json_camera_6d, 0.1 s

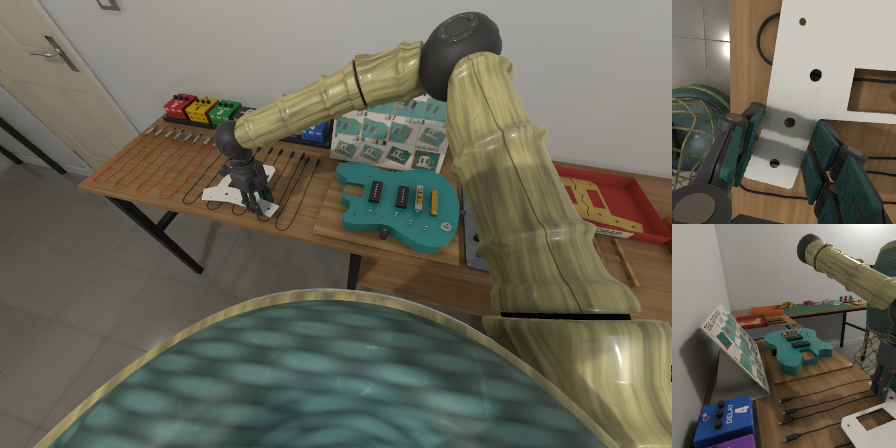R -241 -67 762, 2 58 81, 44 -73 52, 47. Base. Head 7 55. Camera 636, 0 -57 -82
{"arm": {"position": [-0.241, -0.067, 0.762], "rotation": [-0.896, -0.351, 0.272, 0.444, -0.733, 0.516], "gripper": 0.047}, "base": [0.000, 0.000, 0.000], "head": [0.119, 0.960]}

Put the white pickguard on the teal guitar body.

{"arm": {"position": [-0.240, -0.089, 0.732], "rotation": [-0.896, -0.354, 0.268, 0.444, -0.734, 0.514], "gripper": 0.034}, "base": [0.000, 0.000, 0.000], "head": [0.119, 0.959]}
